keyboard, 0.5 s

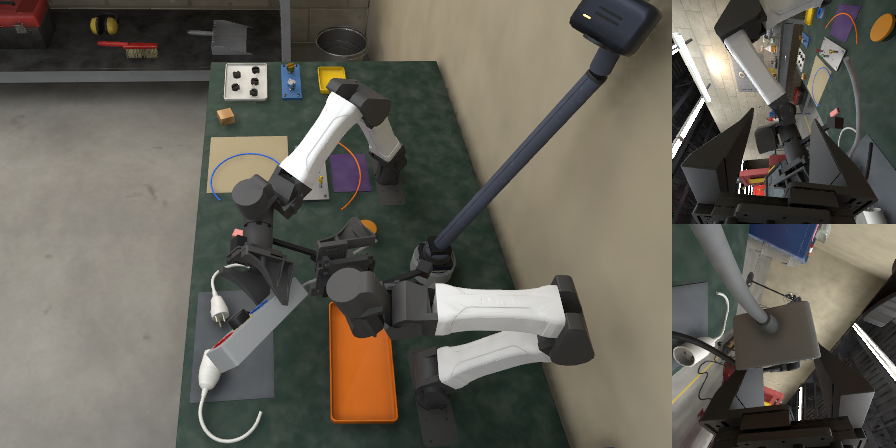R -63 856 480, 3 16 -99, 55 -83 -12, 62. L 73 758 565, -32 15 94, -8 98 -19, 75. Camera 1037, 4 79 62, 100 -6 0

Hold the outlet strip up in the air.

R> r43 w49 k10 l15 x10 L> a7 f3 w5
